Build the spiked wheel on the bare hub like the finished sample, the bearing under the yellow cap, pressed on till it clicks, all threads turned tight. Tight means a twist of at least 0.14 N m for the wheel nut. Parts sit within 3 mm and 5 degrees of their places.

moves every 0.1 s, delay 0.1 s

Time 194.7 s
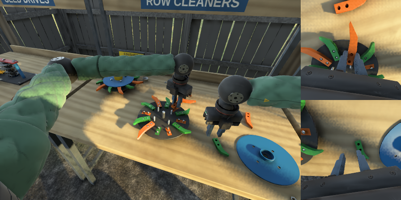C539 R559617336500600500600500496032e667538281 L527616381500600500566500425019e401568382

R513514496500492500500
R504508498
Re497499504
hold
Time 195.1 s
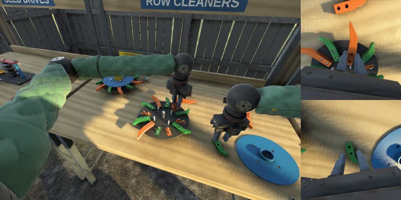C539 R565623334499600500600501506032e672542274 L527616381500600500566500425019e401568381

hold
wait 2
R498498500 L498499499
hold
R498498500
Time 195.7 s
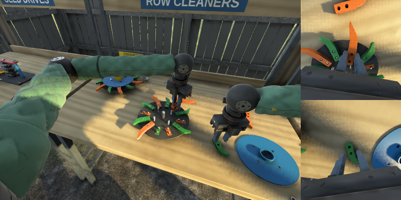C539 R565623334500600500600500506032e672541274 L526617381500600500566500425019e401568381

hold
hold
hold
R499505499 L499503499500499500500
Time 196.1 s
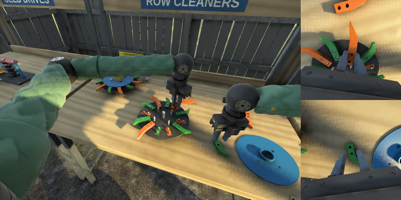C539 R564623335500600500600500506032e672541274 L526617381500600500566500425019e401569381

R499511499 L499507499
R500515499 L499509500
R500514500 L500509500
R499510500 L499507499
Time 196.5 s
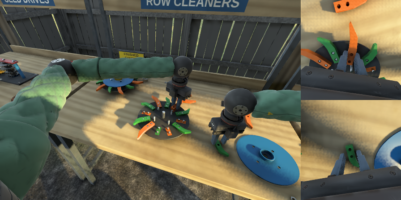C539 R565628335500600500600500506032e672544275 L526620381500600500567500426019e401570381

R499506499 L499504499
L499501499
R499500499
R499499499
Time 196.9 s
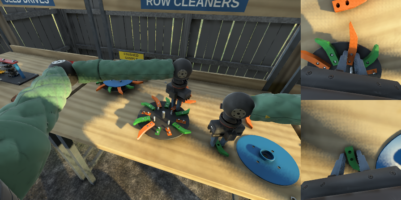C539 R565631335500600500600500506032e672546276 L526622381500600500567500426019e401571381

hold
R500498499500500499468 L499499499500499500513
hold
R499499500500500500500
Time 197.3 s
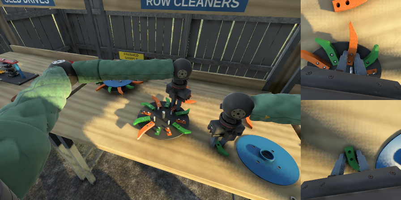C539 R565631335500600500600500506032e672546276 L526622381500600500567500426025e400571381

hold
R499499499
hold
R499498499 L499498499
R499491499 L500491500
R497482500500501500500 L501484503500499500500
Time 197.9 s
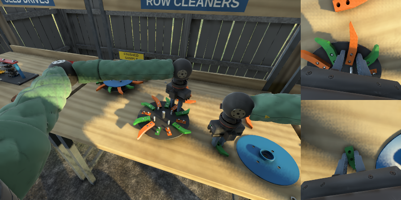C539 R565631335500600500600500506019e672546276 L526622381500600500567500426032e400571381

R487474501500504500500 L507482515500494500500e512490504
R474470503500506500500 L514485529501489500500
R462473506500507500500e477483535 L518491539501486500500
R454480508500508500500e470485543 L520497543500485499500
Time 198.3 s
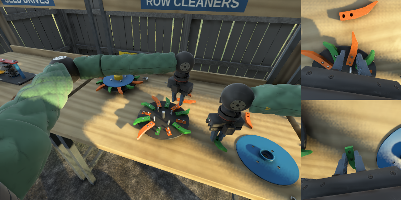C539 R559621336500600500600500501019e669541280 L530616388500600500573501432032e404567383

R450486509500508500500e466490546 L520499544500485499500
R449490508500508500500e463494546 L520499544500485500500
R450494507500508500500 L521498544501485500500
R450497506500508500500 L522498543501485500500
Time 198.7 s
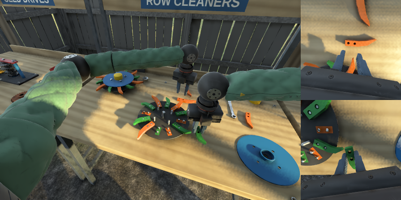C539 R539615339501600500599499489019e655534298 L539615407500600499587500450032e415567384

R451499507500508501500 L521500542501485500500
R450499507501508501500e459502537 L520502542501485500500e536501504
R451499507501508500500e458500534 L519508541501485500500e538503501
R455499507500507500500e460502530 L518512536501486499500e536507501
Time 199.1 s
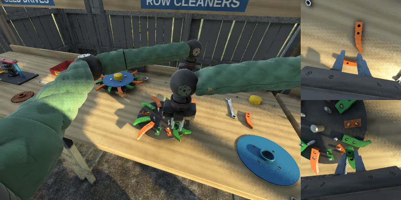C539 R518615342500600500597500477019e637534315 L548616426499600499596500471032e428566386

R468502505500506501500 L512514523501490499500
R480505502501504501500 L506513511501494500500
R491504499 L503508503501497500500
L502502500501499500500
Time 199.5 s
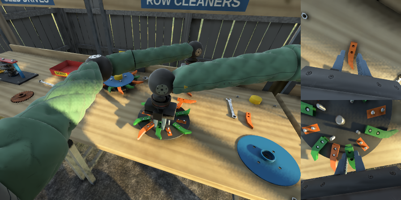C540 R503616345500600500595500468019e623533325 L554622437500600499599500486032e438568385

hold
hold
hold
hold
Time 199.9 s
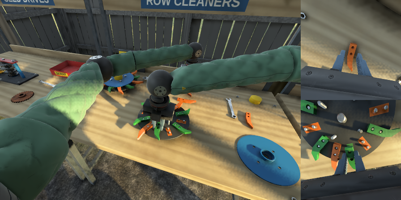C539 R502616345500600500595500468019e623534326 L554623437500600500599500487032e438569386

R501499499
L501498498
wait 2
R501499499
hold
R500502498 L501502498
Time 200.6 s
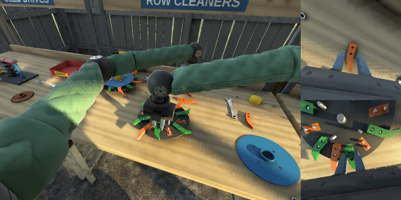C539 R503617345500600500595500468019e623534325 L554623437500600500599500487032e438569386

R500508498 L501507498
R500511498 L501512498
R501510499 L500514498
R500505499 L500513498
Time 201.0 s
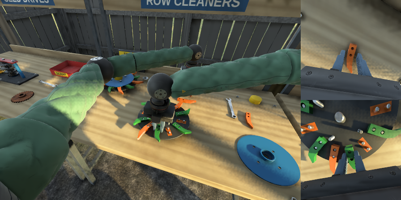C539 R503620345500600500595500468019e623536326 L554626437500600500599500487032e438571385

R500501499 L500508498
L500503498
L500500499
hold
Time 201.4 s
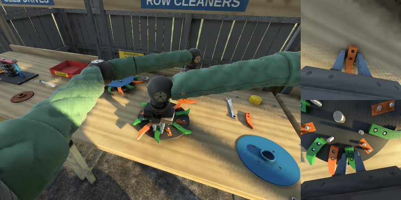C539 R503622345500600500595500468019e623537326 L554630437500600500599500487032e438573385

hold
hold
R500499499500500500513 L501498499500500500468
hold
hold
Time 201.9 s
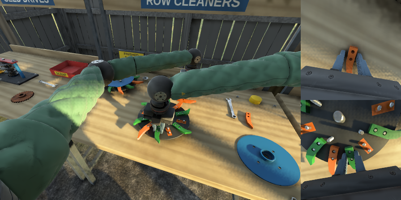C539 R503622345500600500595500468019e623537326 L554631437500600500599500487032e438573385

hold
hold
hold
R501493499 L500494498
R502484499 L500485498501502500500
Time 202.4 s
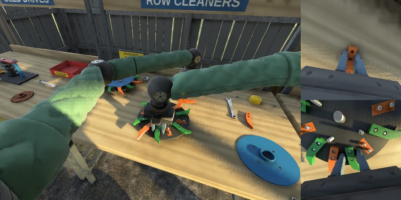C539 R503621345500600500595500468032e623537326 L554631437500600500599500487019e438573385

R513478501500501500500 L497477495501506500500
R530478506500502500500e528491480 L491473490500512500500e495488502
R545483510500502500500 L485473484499516500500
R551490511500502500500 L481476480499518500500
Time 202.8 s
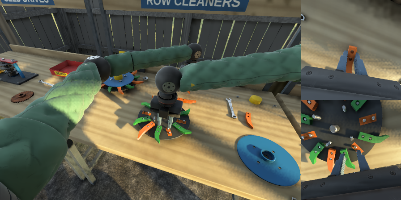C540 R512613347500600500594500466032e629533321 L552621434500600501597500474019e435569385

R553496512500503500500 L478483477500518501500
R554499513e538508467 L476486476500518501500
R553499512500502499500e533504468 L475489475499519500500
R552498512500503499500 L475490474499519500500
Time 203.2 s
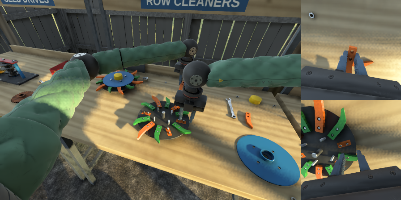C539 R535612353500600500593500463032e647534306 L542615425500600501586501449019e423566385

R553498513500503500500 L474492474500519500500
R553499512500502500500 L474494474500518500500
R553499512500502499500e523507471 L473496474499518500500e474500494
R553499513500503499500e521506472 L473497474499519501500
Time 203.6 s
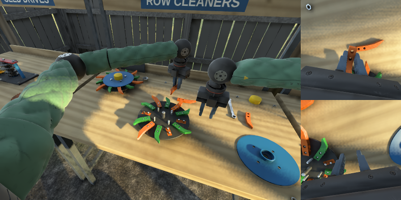C539 R558612359500600500592500460032e660536291 L530612414501600501568500427019e409565383

R553499513e519506473 L473498474500519501500
R553499513500502500500e516506475 L473499473500518500500
R552498513500503500500 L474499474499518500500
R553498513501503499500 L473499474499519500500
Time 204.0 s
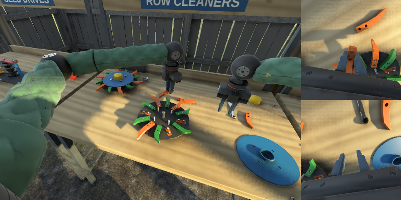C539 R581612365499600499590500456032e669537278 L519612403500600501545501411019e396564380

R553500513501502499500 L473498474500519500500
R551504512500502499500 L474498474500518501500
R551509512500503500500e506509489 L473499473499518501500e476500489
R548516512500503500500e504509493 L473500474499518500500e476500488
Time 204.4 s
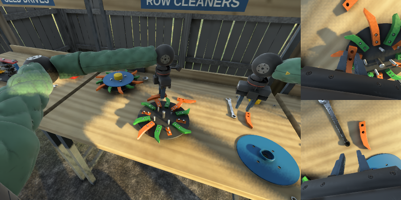C539 R605613371500600500588500453032e675540268 L508611392500600501518501402019e384565376

R538519509 L473499474500519500500e475502488
R522519505501501499500 L473499474500519500500e478501488
R509513502 L474501475499518500500
L475505475499517500500
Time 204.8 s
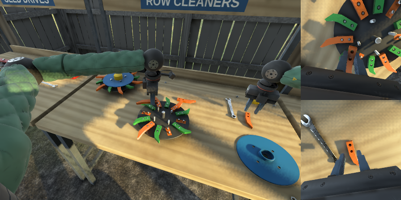C539 R619622374500600500587500451032e677544264 L496612381500600501490501401019e371564370

R500500500 L479508480500515500500
L486510487500512500500
L493508493500507501500
hold
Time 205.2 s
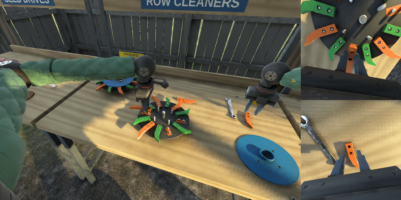C539 R619623375500600500587500451032e677545264 L489616374500600500469500405019e363566365

hold
L500498499500500500500
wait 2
R499498499
R498498499 L499499500
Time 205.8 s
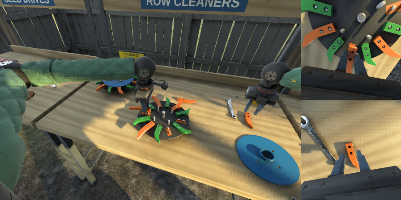C539 R619623375500600500587500451032e677545264 L488616373500600500468500405019e363566364

hold
R499498499 L499498499
hold
hold
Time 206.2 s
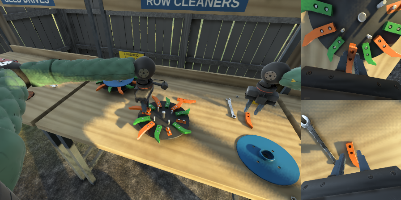C539 R619623375500600500587500451032e677544264 L488616374500600500468500405019e363566364

R500504499500501500500 L500506499
R500510499 L500512499
R500514499 L500512499
R500515499 L499508499
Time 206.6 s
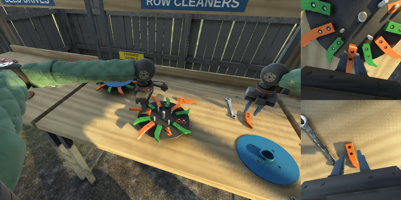C539 R619625375500600500587500450032e677546264 L488619374500600500468500405019e363567364

R500512499 L499504499
R499506499
hold
hold
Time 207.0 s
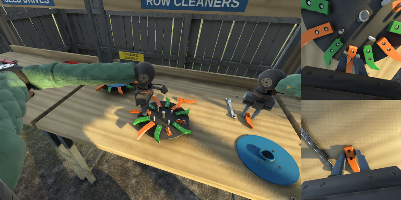C539 R619630374500600500587500450032e677548265 L488622374500600500469500405019e363568364

hold
R500498499500500500468 L500499499500500500513
hold
hold
R499499500
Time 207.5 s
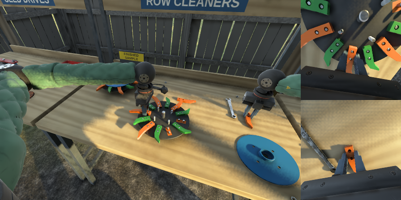C539 R619630374500600500587500450019e677548265 L488622374500600500468500405020e363568364

hold
hold
R499493499 L499494499
R499484498 L500486500
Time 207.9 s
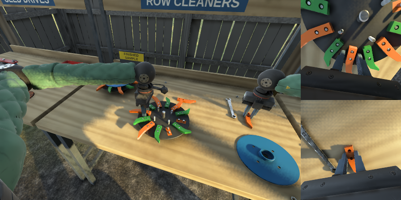C539 R619630375500600500587500450019e677548265 L488622373500600500468500405032e363569364

R490474496500497500500 L508479505500501499500
R476467492500493500500e495486509 L522476514e524492516
R462468488499491500500e493485514 L534480522500501500500e538492524
R454476486499490500500e491489518 L540488526500502501500e546496526
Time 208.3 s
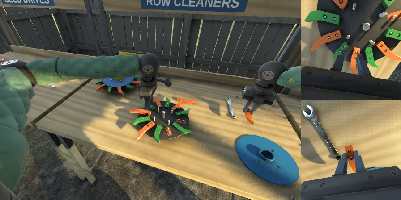C539 R612619373500600500590500456019e677544265 L495614378500600500467500405032e367566367

R449485485500490500500e489493521 L543495528500502500500e548501523
R447488485500490500500 L543497529501502499500
R444492483500490500500 L544497529501502500500
R445496483500490501500 L543498528501502500500
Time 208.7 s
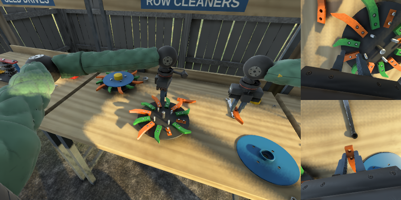C539 R590613366501600500595499470019e673539271 L513612390500600500465500406032e386564376

R444498482500490501500e482497531 L544498528
R446499483500490500500 L542499528501501499500
R445498484500490500500 L538505526501502499500e544504510
R445499484499490500500 L532518522e537510507
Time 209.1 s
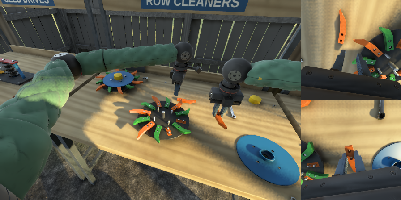C539 R566613359501600500599499485019e666537282 L532612403500600500462500407032e405565383

R445498483500490501500 L522525515501502500500e527514504
R445499483500490501500 L509525506e517514502
R446498484500490500500 L501515501
R445499483500490500500 L499506499500500499500
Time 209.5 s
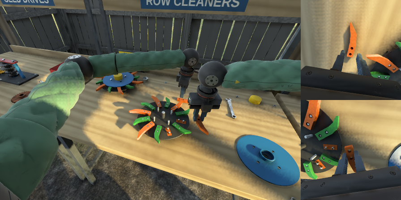C539 R543613352500600500600500500019e655535297 L540622408499600500460500408032e416568384

R445498483500490500500e464501537
R447499484500490500500e464500535
R456503487500491501500e468504529
R470508490500494501500
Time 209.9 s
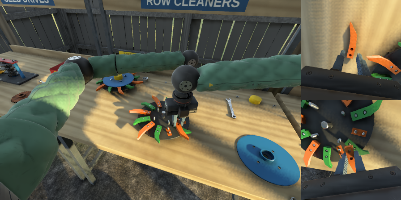C539 R520613345501600500599499515019e640534313 L540623408500600500460500408032e416569384

R485508494500497501500
R495504497
R500500498500499500500
hold
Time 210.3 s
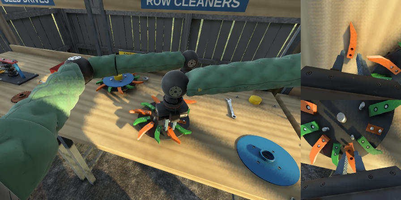C539 R514616344500600500598500519019e634536318 L541623408500600500460500408032e416569384

hold
hold
hold
R502499499 L501499499
hold
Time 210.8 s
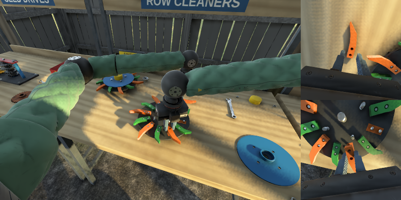C539 R514616344500600500598500520019e634536319 L540623408500600500460500408032e416569384

hold
hold
R500505499 L501504498
R500511498 L502510497500499500500
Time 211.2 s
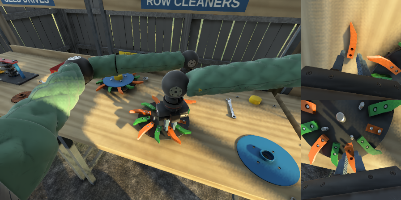C539 R514616344500600500598500520019e634536318 L541623408500600500460500408032e416569384

R501512498 L502514497
R501508499 L501514498
R500504499 L500511499
L500506499
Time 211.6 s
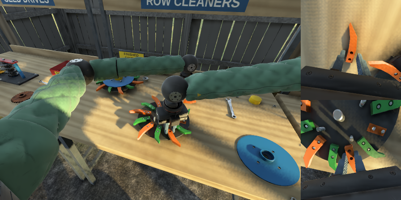C539 R514621344500600500598500520019e634539319 L541629407500600500461500408032e417572384

L500502499
hold
hold
hold
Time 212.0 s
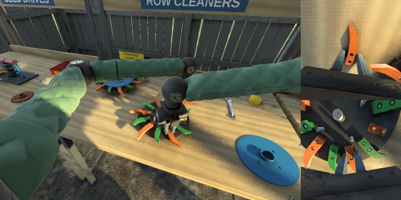C539 R514622344500600500598500520019e634539319 L541631408500600500461500408032e417573384

R500499499500500500513 L501498498500500500468
hold
hold
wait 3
R501493499 L500494499
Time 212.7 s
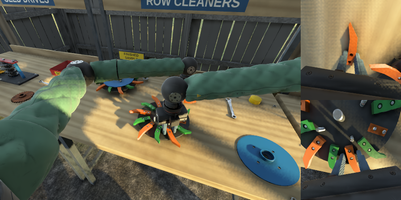C539 R514622344500600500598500520032e634539319 L541631407500600500461500408019e417573384

R502484498 L500485499
R512478495500503500530 L500472497501499500500
R529476491500506500500e528489475 L499459493e504483503
R544480488500507500500e539492463 L498460481500498501500e501483500
